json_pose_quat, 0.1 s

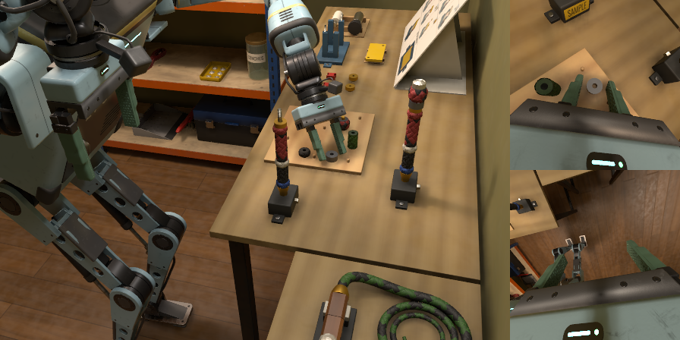R 382 -387 368, 0 0 -100, 0 -100 0, 110. L 594 103 28, 43 -49 -76, -75 -66 0, 43. Base. Camera 750 -844 741, -27 74 -62, 95 29 -7
{"right": {"position": [0.382, -0.387, 0.368], "rotation": [0.000, 1.000, 0.000, 0.000], "gripper": 0.110}, "left": {"position": [0.594, 0.103, 0.028], "rotation": [0.143, 0.854, -0.389, 0.314], "gripper": 0.043}, "base": [0.000, 0.000, 0.000]}

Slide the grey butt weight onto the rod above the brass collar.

{"left": {"gripper": 0.003}}
